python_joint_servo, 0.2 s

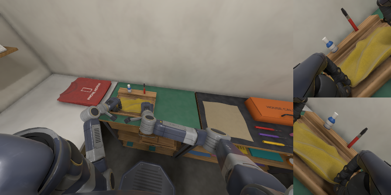R joints 7 45 -89 95 -8 -78 77, 463 96 30, 30 6 -95, 93 21 31, 0, tips 16 30 123, 23 43 123, 6 43 122, -10 42 57, -22 42 51. L joints 53 -2 -24 112 36 -68 -43, 462 274 30, 30 -7 -95, -93 21 -31, 0, tips 17 -31 123, 24 -44 124, 6 -41 121, -10 -43 57, -22 -42 51. Torso joints 551. Base. Camera 109 15 608, 63 12 -77, 18 -98 0
right.servo_j([0.122, 0.788, -1.560, 1.650, -0.139, -1.369, 1.341])
right.gripper.move(0.000)
right.move_thumb(0.016, 0.030, 0.123)
right.move_index(0.023, 0.043, 0.123)
right.move_middle(0.006, 0.043, 0.122)
right.move_ring(-0.010, 0.042, 0.057)
right.move_little(-0.022, 0.042, 0.051)
left.servo_j([0.922, -0.035, -0.416, 1.950, 0.623, -1.185, -0.748])
left.gripper.move(0.000)
left.move_thumb(0.017, -0.031, 0.123)
left.move_index(0.024, -0.044, 0.124)
left.move_middle(0.006, -0.041, 0.121)
left.move_ring(-0.010, -0.043, 0.057)
left.move_little(-0.022, -0.042, 0.051)
torso.move(0.551)
base.move(0.000, 0.000, 0.000)

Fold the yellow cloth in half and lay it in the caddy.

right.servo_j([0.117, 0.794, -1.551, 1.653, -0.133, -1.375, 1.336])
right.gripper.move(0.048)
right.move_thumb(0.015, 0.009, 0.124)
right.move_index(0.025, 0.082, 0.126)
right.move_middle(0.007, 0.084, 0.126)
right.move_ring(-0.010, 0.040, 0.065)
right.move_little(-0.021, 0.040, 0.056)
left.servo_j([0.921, -0.030, -0.416, 1.957, 0.622, -1.194, -0.739])
left.gripper.move(0.048)
left.move_thumb(0.015, -0.010, 0.124)
left.move_index(0.024, -0.084, 0.126)
left.move_middle(0.007, -0.083, 0.126)
left.move_ring(-0.010, -0.041, 0.065)
left.move_little(-0.021, -0.040, 0.058)
